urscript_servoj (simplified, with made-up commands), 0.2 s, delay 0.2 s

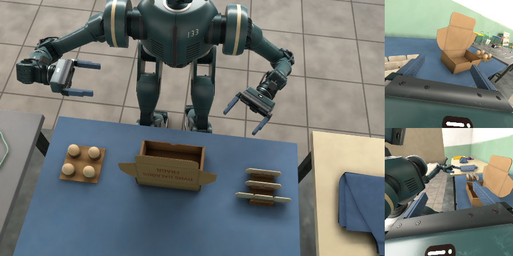R joints 10 61 21 115 -31 80 -58, 328 -249 229, 0 100 -7, 99 1 14, 110. L joints -18 42 31 143 -97 44 -17, 395 242 141, 80 -60 -8, -60 -80 -1, 110. Torso joints 247. Base. Camera 992 75 1189, -47 1 -88, -6 100 4
right: servoj([0.1706, 1.0579, 0.3627, 2.0054, -0.5435, 1.4040, -1.0122])
right: rq_move(0)
left: servoj([-0.3188, 0.7409, 0.5444, 2.5003, -1.6939, 0.7616, -0.2942])
left: rq_move(0)
set_torso([0.247])
set_base([0.000, 0.000, 0.0000])

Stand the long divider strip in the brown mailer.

right: servoj([0.1698, 1.0577, 0.3644, 2.0058, -0.5430, 1.4048, -1.0120])
left: servoj([-0.3198, 0.7399, 0.5458, 2.5019, -1.6942, 0.7617, -0.2939])
set_base([0.025, 0.034, -0.0436])
